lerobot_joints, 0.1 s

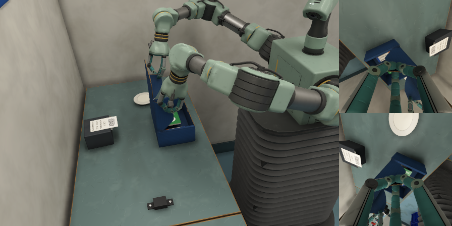R joints 122 55 -113 95 -93 88 19, 537 -299 201, 22 25 -94, -97 17 -18, 0, tips 0 -8 146, 6 2 146, -8 5 148. L joints 117 15 -104 92 -95 77 64, 533 -36 202, 23 -24 -94, 96 20 18, 0, tips 0 8 146, 6 -1 146, -8 -5 147. Torso joints 215. Base. Camera 630 785 796, -10 -80 -60, -98 17 -7
{"right_j1.pos": 122.3, "right_j2.pos": 55.1, "right_j3.pos": -112.9, "right_j4.pos": 95.2, "right_j5.pos": -93.5, "right_j6.pos": 87.5, "right_j7.pos": 19.1, "right_grip.pos": 0, "right_thumb_x.pos": 0.0, "right_thumb_y.pos": -7.6, "right_thumb_z.pos": 145.6, "right_index_x.pos": 6.4, "right_index_y.pos": 1.8, "right_index_z.pos": 146.0, "right_middle_x.pos": -8.2, "right_middle_y.pos": 5.1, "right_middle_z.pos": 147.6, "left_j1.pos": 116.9, "left_j2.pos": 14.6, "left_j3.pos": -104.0, "left_j4.pos": 92.2, "left_j5.pos": -95.2, "left_j6.pos": 77.2, "left_j7.pos": 63.9, "left_grip.pos": 0, "left_thumb_x.pos": 0.0, "left_thumb_y.pos": 7.5, "left_thumb_z.pos": 145.8, "left_index_x.pos": 6.2, "left_index_y.pos": -1.4, "left_index_z.pos": 146.2, "left_middle_x.pos": -8.2, "left_middle_y.pos": -5.1, "left_middle_z.pos": 146.8, "t1.pos": 215.2, "forward.pos": 0.0, "left.pos": 0.0, "turn_left.pos": 0.0}

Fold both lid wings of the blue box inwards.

{"right_j1.pos": 122.0, "right_j2.pos": 55.8, "right_j3.pos": -111.7, "right_j4.pos": 99.1, "right_j5.pos": -94.6, "right_j6.pos": 85.8, "right_j7.pos": 36.0, "right_grip.pos": 1, "right_thumb_x.pos": 0.0, "right_thumb_y.pos": 3.3, "right_thumb_z.pos": 139.2, "right_index_x.pos": -9.7, "right_index_y.pos": -6.1, "right_index_z.pos": 135.0, "right_middle_x.pos": 8.6, "right_middle_y.pos": -9.4, "right_middle_z.pos": 135.3, "left_j1.pos": 116.8, "left_j2.pos": 13.5, "left_j3.pos": -103.4, "left_j4.pos": 93.5, "left_j5.pos": -96.9, "left_j6.pos": 76.5, "left_j7.pos": 79.9, "left_grip.pos": 1, "left_thumb_x.pos": 0.0, "left_thumb_y.pos": -4.3, "left_thumb_z.pos": 139.1, "left_index_x.pos": -11.2, "left_index_y.pos": 5.3, "left_index_z.pos": 135.3, "left_middle_x.pos": 8.2, "left_middle_y.pos": 5.8, "left_middle_z.pos": 135.8, "t1.pos": 215.2, "forward.pos": -0.1, "left.pos": 0.1, "turn_left.pos": 0.0}
